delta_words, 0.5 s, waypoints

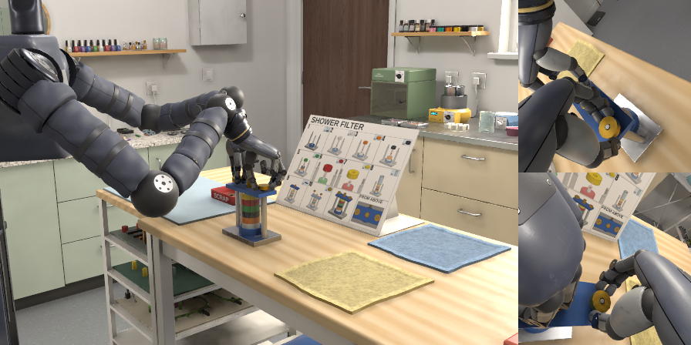R 5 368 1432, 0 100 0, 97 0 23, 26, tips 15 26 124, 24 66 124, 6 67 124, -9 41 61, -21 40 55. L -62 368 1520, 0 100 0, -31 0 95, 28, tips 16 -26 124, 24 -69 125, 6 -69 125, -9 -41 60, -21 -40 55. Base. Camera 1370, 0 23 97, 100 2 0

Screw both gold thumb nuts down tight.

R right 0 ccw 54 close 2t500501500i500499500m500500500r500500500l500500500 L down 1 near 1 ccw 54 open 1t500501500i500500500m500500500r500500502l500501502 B501500500
